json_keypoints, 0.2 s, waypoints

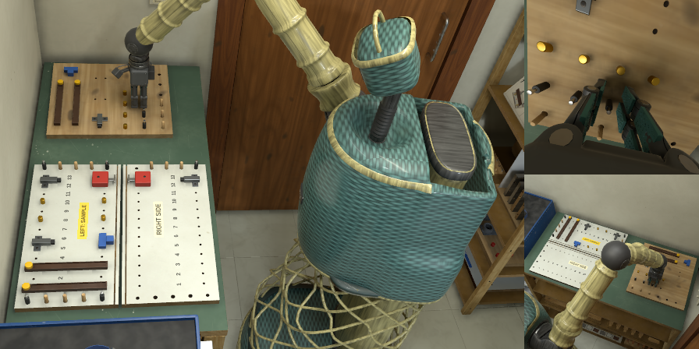R 714 -442 45, 0 0 -100, 17 -99 0, 30. Base. Camera 479 1203 1472, -9 -69 -72, -99 -1 14
{"arm": {"points": [713.7, -441.1, 165.3, 709.8, -416.9, 45.2, 718.1, -466.2, 45.4]}, "base": [0.0, 0.0, 0.000]}

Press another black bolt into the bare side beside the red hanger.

{"arm": {"points": [713.9, -441.5, 164.0, 710.0, -417.3, 43.9, 718.3, -466.6, 44.1]}}
